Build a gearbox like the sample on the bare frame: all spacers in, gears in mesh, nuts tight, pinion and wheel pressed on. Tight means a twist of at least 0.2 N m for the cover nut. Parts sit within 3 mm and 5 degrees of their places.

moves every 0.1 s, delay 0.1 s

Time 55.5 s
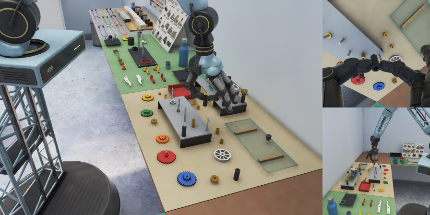C532 R536622467511599494586487451011t500480658i530595676m500515660r470595676e463460491

R463498561
R463500560
R464504559
R465506558500500502500
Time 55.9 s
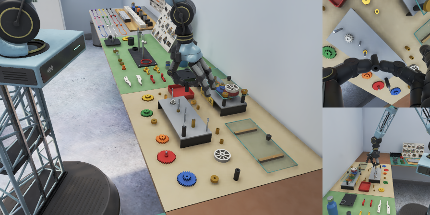C532 R520622491510599494586488451011t500480658i530594676m500515660r470595676e452456505

R470510549e485502532
R479513535e493505523
R488512518e500505512
R496506506e502503503
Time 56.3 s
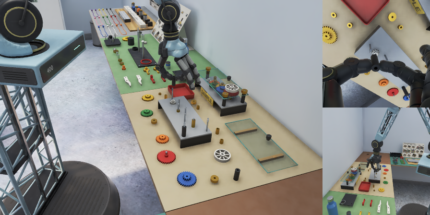C532 R511627506509599494586489451011t500480658i530594676m500515660r470595676e448457516

R499501502e501500499
R500500500501500500500e501500498
hold
hold
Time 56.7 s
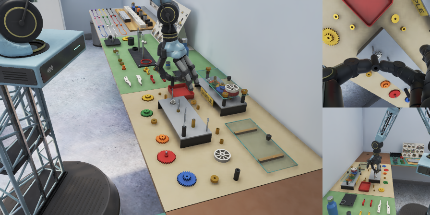C532 R511627507508599495586490451011t500480658i530594676m500515660r470595676e448457515

R500503500
R500506501
R500508500
R500507500
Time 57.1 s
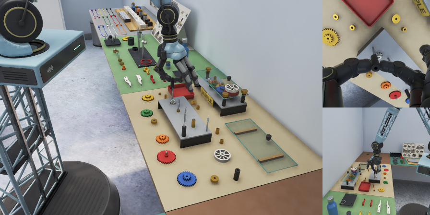C532 R511629507508600495586490451011t500480658i530594676m500515660r470595676e450459516

R500510499
R500514500
R500517500
R500516500
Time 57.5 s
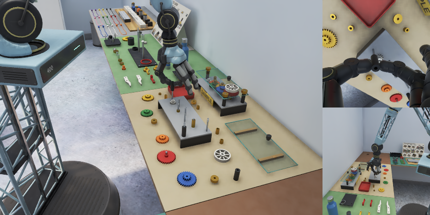C532 R511634507508600495587490451011t500480658i530594676m500515659r470595676e454462516

R500516499
R500516500
R500516500
R499515500
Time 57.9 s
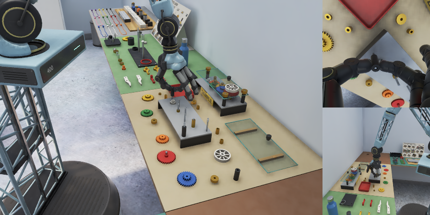C532 R511641507508600495586490451011t500480658i530594676m500515659r470595676e459466516

R500511500
R500506500
hold
hold
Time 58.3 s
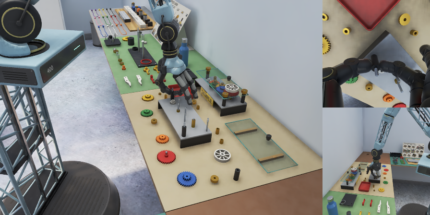C532 R511644507508600495586490451011t500480658i530594676m500515659r470595676e461468516

R500500500
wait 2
R500499500t500502499m500496498
Rt500500501m500499500
Rt500499500m500501500
hold
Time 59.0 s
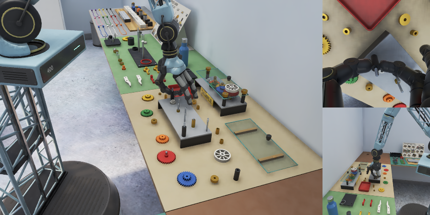C532 R511644507508600495586490451013t500480658i530594676m500516660r470595676e461468515

Rt500499499m500501499
Rt500498499
Rt500495500m500504500
Rm500504500
